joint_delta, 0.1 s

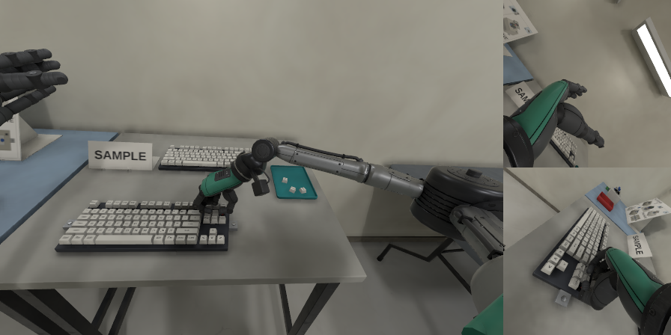R joints 84 55 -79 102 100 -53 -32, 525 -118 845, 1 6 -100, 34 94 6, 7, tips 17 30 107, 18 62 108, 7 44 68, -10 41 60, -22 40 55. L joints 39 17 -3 122 47 -47 84, 577 100 1176, 32 -93 17, -94 -34 -6, 96, tips 15 12 123, 21 -106 124, 4 -106 125, -13 -107 122, -28 -104 102. Torso joints 184. Camera 174 -37 1246, 73 -37 -57, -39 -92 8

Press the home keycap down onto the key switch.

R500500500500500500500501t500500500i500502500m500500501r500500501l500500501
